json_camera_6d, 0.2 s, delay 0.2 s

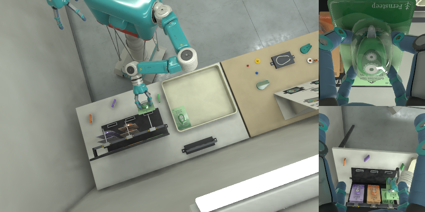R -394 -405 772, -1 15 99, 93 37 -5, 126, tips 0 -73 123, 72 0 123, 0 72 123, -72 0 123. L -83 -9 1026, 27 89 36, 56 -45 70, 61, tips 0 37 123, 38 0 123, 0 -38 123, -37 0 122. Base. Camera 1201, 0 -15 -99
{"right": {"position": [-0.394, -0.405, 0.772], "rotation": [0.375, -0.916, 0.140, 0.927, 0.372, -0.049], "gripper": 0.126, "thumb": [0.000, -0.073, 0.123], "index": [0.072, 0.000, 0.123], "middle": [0.000, 0.072, 0.123], "ring": [-0.072, 0.000, 0.123]}, "left": {"position": [-0.083, -0.009, 1.026], "rotation": [-0.783, -0.018, 0.622, 0.562, -0.447, 0.695], "gripper": 0.061, "thumb": [0.000, 0.037, 0.123], "index": [0.038, 0.000, 0.123], "middle": [0.000, -0.038, 0.123], "ring": [-0.037, 0.000, 0.122]}, "base": [0.000, 0.000, 0.000]}

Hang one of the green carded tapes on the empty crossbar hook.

{"right": {"position": [-0.393, -0.405, 0.772], "rotation": [0.375, -0.916, 0.141, 0.927, 0.372, -0.049], "gripper": 0.126, "thumb": [0.000, -0.073, 0.123], "index": [0.072, 0.000, 0.123], "middle": [0.000, 0.072, 0.123], "ring": [-0.072, 0.000, 0.123]}, "left": {"position": [-0.079, 0.001, 1.019], "rotation": [-0.772, 0.018, 0.635, 0.574, -0.411, 0.709], "gripper": 0.046, "thumb": [0.000, 0.026, 0.120], "index": [0.021, 0.001, 0.119], "middle": [0.001, -0.022, 0.119], "ring": [-0.021, 0.001, 0.118]}, "base": [0.000, 0.000, 0.000]}
